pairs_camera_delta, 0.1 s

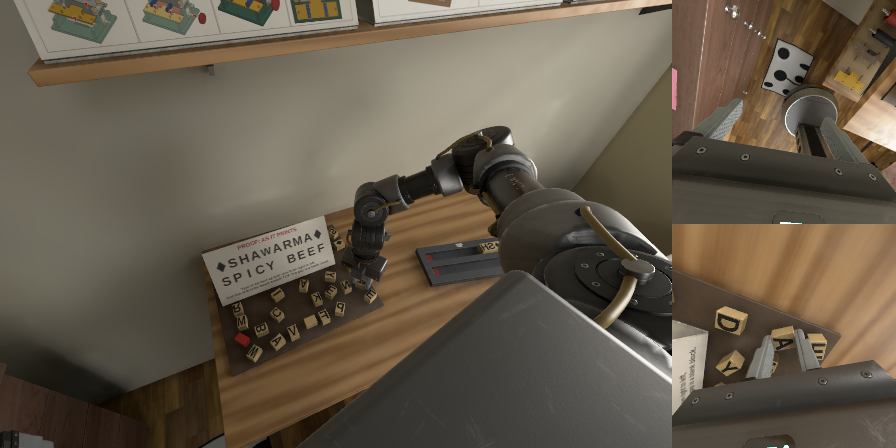R 73 165 818, 0 68 73, 87 36 -33, 30. L -483 360 401, 0 68 73, 82 -42 39, 110. Base. Head -35 47. Camera 743, 0 -68 -73

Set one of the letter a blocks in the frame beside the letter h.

R: position x=+0 y=+0 z=+1 rotation rx=-0.1 ry=-0.1 rz=+0.0 grip=-9 | L: position x=+0 y=+0 z=+0 | base forward=+0 left=+0 turn_left=+0.0
